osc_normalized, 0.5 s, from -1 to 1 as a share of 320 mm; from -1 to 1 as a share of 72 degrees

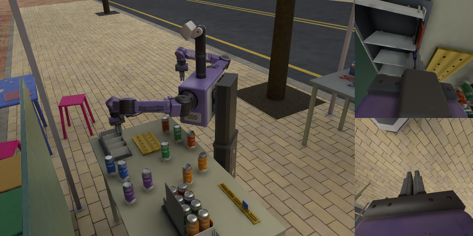R 349 -390 231, 0 -1 -100, 96 30 0, 7. L 531 246 74, -15 13 -98, -64 -77 0, 7. Base. Camera -505 1496 1057, 38 -78 -49, -91 -41 -6

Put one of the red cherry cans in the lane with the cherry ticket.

[0.000, 0.000, 0.000, 0.000, 0.000, 0.000, 0.81, -0.024, -0.024, 0.220, 0.000, -0.001, -0.021, -0.01, 0.000, 0.000, 0.000]
